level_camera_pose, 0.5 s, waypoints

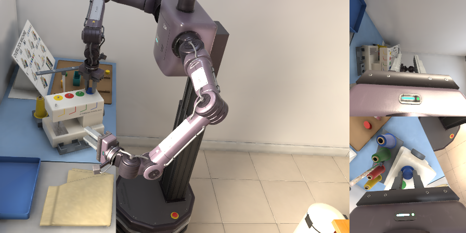R -220 1048 1476, 0 100 1, 92 1 -39, 27. L -149 902 992, -78 0 63, 0 -100 1, 32. Base. Camera 1282, 11 61 79, 98 -18 0
R445762619500600501592501461027 L463725498422500563500400501032 B500500500

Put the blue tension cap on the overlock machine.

R445764619500600501592500461000 L462726498422500563500400501032
